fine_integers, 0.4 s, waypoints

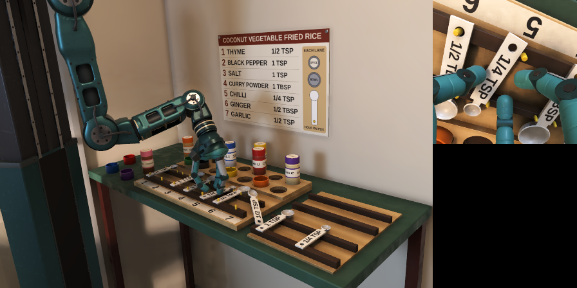R 361 122 52, 0 0 -100, -78 63 0, 30, tips 0 -31 152, 17 10 152, -17 10 152. Base. Camera 703 -850 479, -30 91 -28, 95 29 -7
36066,12189,5180,-13592,28319,-81,3027,0,-3090,15230,1727,997,15237,-1685,973,15247,0,0,0

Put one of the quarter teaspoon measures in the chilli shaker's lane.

36678,11595,4068,-13359,28470,-29,3027,0,-3098,15228,1763,960,15234,-1653,1012,15239,1,0,1
